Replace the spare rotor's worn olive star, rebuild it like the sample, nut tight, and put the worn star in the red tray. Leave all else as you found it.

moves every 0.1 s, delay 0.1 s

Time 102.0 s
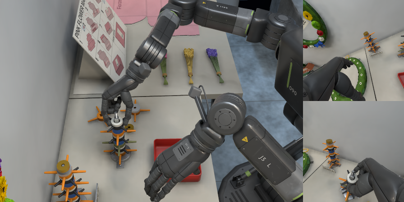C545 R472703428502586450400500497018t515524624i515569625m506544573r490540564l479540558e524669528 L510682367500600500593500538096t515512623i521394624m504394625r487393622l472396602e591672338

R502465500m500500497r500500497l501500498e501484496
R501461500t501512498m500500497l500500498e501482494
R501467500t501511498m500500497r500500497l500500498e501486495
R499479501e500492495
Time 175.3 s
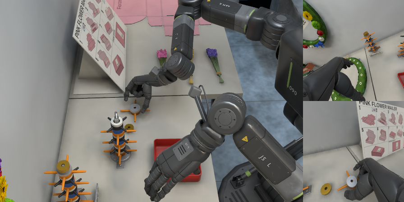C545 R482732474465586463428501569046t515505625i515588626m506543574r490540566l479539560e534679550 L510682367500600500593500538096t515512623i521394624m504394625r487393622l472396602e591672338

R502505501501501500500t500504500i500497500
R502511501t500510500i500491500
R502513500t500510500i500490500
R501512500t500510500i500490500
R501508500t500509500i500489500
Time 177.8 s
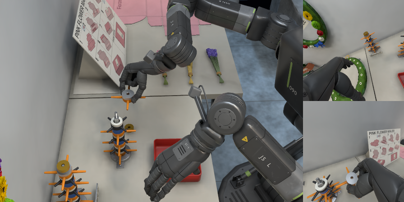C545 R479696450465587464428500569020t515521624i515568625m507544566r490542559l479541553e525662527 L510682367500600500593500538096t515512623i521394624m504394625r487393622l472396602e591672338

R487476455t500510498i501489498m500500498l500501498
R488487462m500500498r499501498
R491496472t501510498e499496471
R495500486
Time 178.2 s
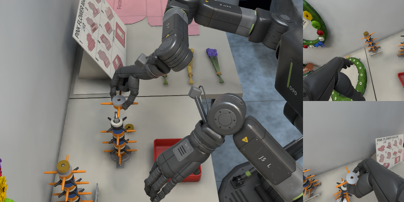C545 R474686432466587464427500569019t515522624i515568626m507544564r490543557l478542551e522657509 L510683367500600500593500538096t515512623i521394624m504394625r487393622l472396602e591672338

R498499496t500507499i501493498
Rt500504500i501496499m500500501r500500501l501499501
Rm500500502r500499502l501499502
Rt500504499m500500503
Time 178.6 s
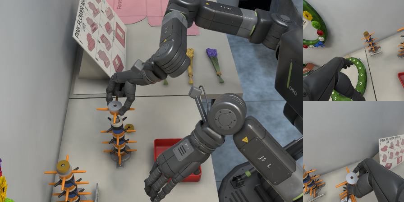C545 R473686428465586464427500569020t515521624i515568625m507545563r489543556l478542551e522656505 L510682367500600500593500538096t515512623i521394624m504394625r487393622l472396602e591672337

Rr500499502
hold
R501500501
hold
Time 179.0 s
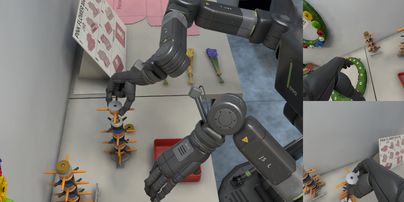C545 R473687428465586464427500569021t515521624i515568625m507545566r490542559l478541553e522657505 L510682367500600500593500538096t515512623i521394624m504394625r487393622l472396602e591672337

R501499501
hold
hold
R501499502500498500500
R501501502500497499500
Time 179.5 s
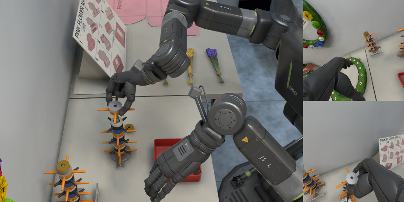C545 R473687428465586464427500569021t515521624i515568625m507545566r490542559l478541553e522657505 L510682367500600500593500538096t515512623i521394624m504394625r487393622l472396602e591672337

R501504502
R501507501
R501509500
R501509500
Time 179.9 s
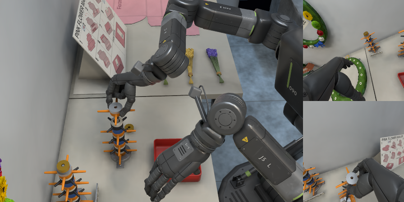C545 R473689429467587463426501567021t515521624i515568625m507545566r490542559l478541553e522658507 L510682367500600500593500538096t515512623i521394624m504394625r487393622l472396602e591672337

R501509500
R501509501
R501509501
R501508501
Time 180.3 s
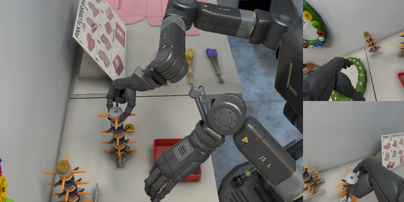C545 R473694429467587463426500567021t515521624i515568625m507545566r490542559l478541553e522660507 L510682367500600500593500538096t515512623i521394624m504394625r487393622l472396602e591672337

R501508501
R501508500
R501505500
hold
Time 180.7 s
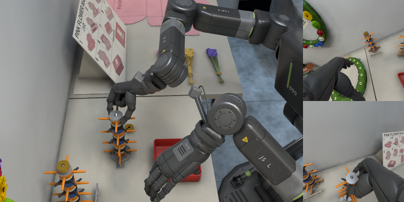C545 R472697429467587463426500567020t515521624i515568626m507545566r490542559l478541553e521662507 L510682367500600500593500538096t515512623i521394624m504394625r487393622l472396602e591672337

hold
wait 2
Rt501502500i500498500
R501498501t500501500i500500501
Rt500499500i500501500
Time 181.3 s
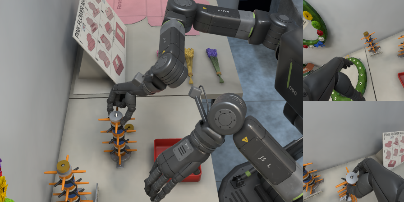C545 R473698429467587463426500567021t515521624i515569626m507545566r490542559l478541553e521663507 L510682367500600500593500538096t515512623i521394624m504394625r487393622l472396602e591672337

Rt499498500i500501500
Rt500497500i500502499
R501498500t500497500i500503500
R501497500t500492500i500510500m500499503r500500502l500500502
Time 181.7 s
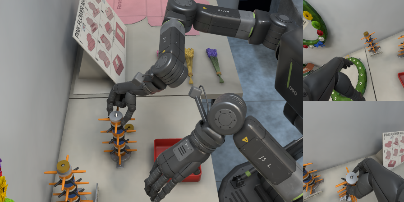C545 R473697429467587463426500567023t515519624i515570626m507545566r490542559l478541553e521663507 L510682367500600500593500538096t515512623i521394624m504394625r487393622l472396602e591672337

R501494500t500487500i500515500m500499505r500499505l500500503
R501487501t500487500i500515499m500500506l500500503e502491500
R501481502t500492500m500500505r500499504
R502480505501498500500t500497500l500500502
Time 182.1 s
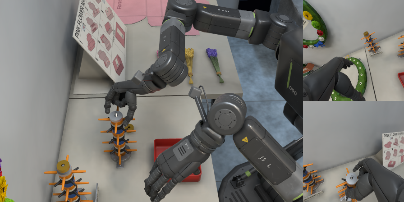C545 R473695429467587463426501567041t515508624i515584626m507544570r490541563l478541556e521661507 L510682367500600500593500538096t515512623i521394624m504394625r487393622l472396602e591672337

R504483511502496499500m500500502r500500502
R506484525504492497500
R507486537507489495500
R508497541508486494500r500500501l500499501
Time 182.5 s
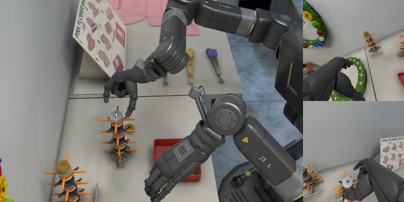C545 R474688433471588463422500562047t515504624i515588625m507544574r490540565l478541557e523658512 L510682367500600500593500538096t515512623i521394624m504394625r487393622l472396602e591672337

R508510538509484494500
R506523529510484494500e506509531
R504530521510484495500l501500501e505511524
R503535513510484496500l501500501e503511516
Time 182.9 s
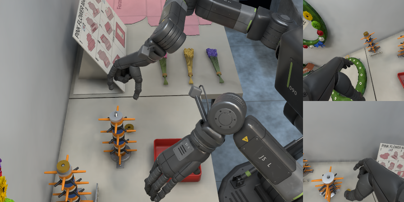C545 R477691449485594470411500545047t515505624i515588625m507544574r490540566l478540558e525659528 L510682367500600500593500538096t515512623i521394624m504394625r487393622l472396602e591672337

R502535509511484497500
R502538505511484497500l501499501
R501539502511484497500
R500543500511484498500
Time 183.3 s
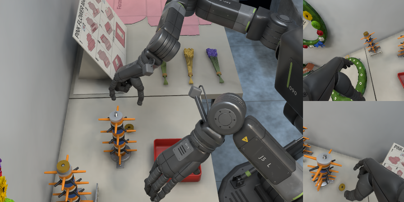C545 R478707453496598483403500523047t515505624i515588625m507544574r490540566l479540559e526664532 L510682367500600500593500538096t515512623i521394624m504394625r487393622l472396602e591672338

R500545498510485499500
R501542497508487500500e496514493
R501535498507490500500e497510494
R501523499
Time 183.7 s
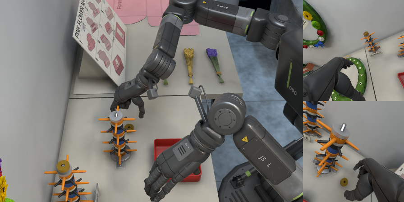C545 R478727453500600498400500500047t515505624i515588625m507544574r490540566l479539560e524672531 L510682367500600500593500538096t515512623i521394624m504394625r487393622l472396602e591672338

R501514499501498500500
R501505500
hold
hold
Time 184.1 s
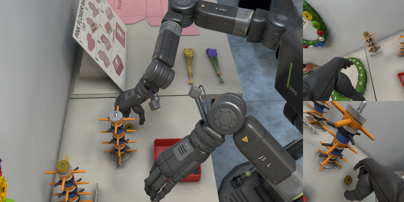C545 R478732453501600500400501497047t515505624i515588625m507544574r490540566l479539560e524673530 L510682367500600500593500538096t515512623i521394624m504394625r487393622l472396602e591672338

hold
hold
hold
R501498499
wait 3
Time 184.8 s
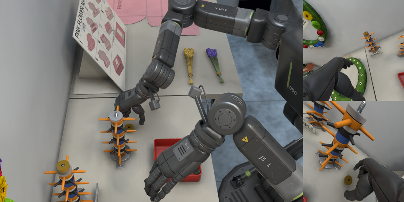C545 R478732453501600500400501497047t515505624i515588625m507544574r490540566l479539560e524673530 L510682367500600500593500538096t515512623i521394624m504394625r487393622l472396602e591672338

R501504500500500501500t500503500i500495500
R500509499t500509500i500490500
R501512499t500512500i500486500
R501511500t500512500i500487500
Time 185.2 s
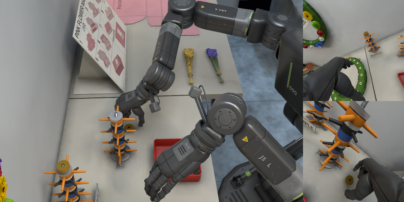C545 R478735453500600500400500497038t515509624i515582625m507544574r490540566l479539560e524674530 L510682367500600500593500538096t515512623i521394624m504394625r487393622l472396602e591672338

R501508500t500510500i500488500
R501503500t500509500i500489500
R501500500t500508500i500496500
Rt500509500i500496500
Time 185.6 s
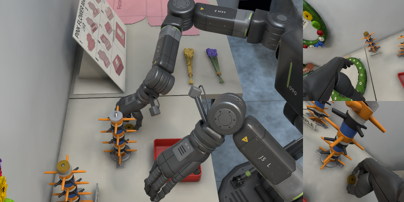C545 R478738453500600500400500497018t515523624i515567625m507544574r490540566l479539560e524676529 L510682367500600500593500538096t515512623i521394624m504394625r487393622l472396602e591672338

Rt500500499i500498500
Rt501503499i501493499m500500498r500500498l500500498
Rt501506498i502488497m500500497r500500497l500500497
R501497500t501509498l501500497
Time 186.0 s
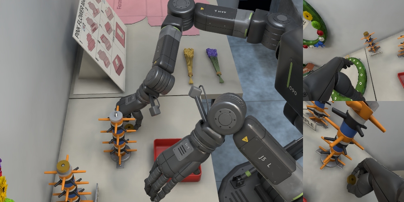C545 R478738453500600500400500497017t515523624i515566625m507544573r490540566l479539559e524676530 L510682367500600500593500538096t515512623i521394624m504394625r487393622l472396602e591672338

R501487500500498500500t501512498i501489497m500500497r500500497l501501497
R501475501500496500500m500500497r500500497
R500465502500490500500m500500497l500500498e504484509
R500461503500485500500m500500497r500500497l500500498e506482513
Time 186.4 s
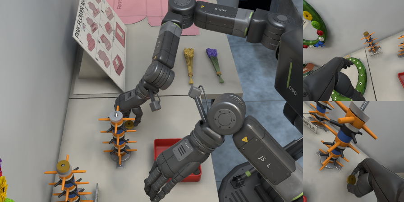C545 R478732453500600500400500493016t515524624i515565625m507544569r490540562l479540555e524674531 L510682367500600500593500538096t515512623i521394624m504394625r487393622l472396602e591672338

R499460504500481500500
R498463504500481500500m500500497r500501497l500501498
R497466502500481500500
R497467500500481501500m500500497r500501497l500501498
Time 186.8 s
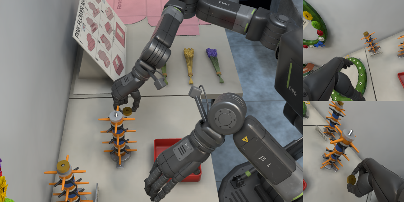C545 R477717454500600500405500468016t515524624i515565625m507544566r490541559l479540553e527668537 L510682367500600500593500538096t515512623i521394624m504394625r487393622l472396602e591672337

R498470499500481500500
R498470498500481500500
R497471496500481500500m500501499r500501499l500501499e501490498
R497471494500481500500
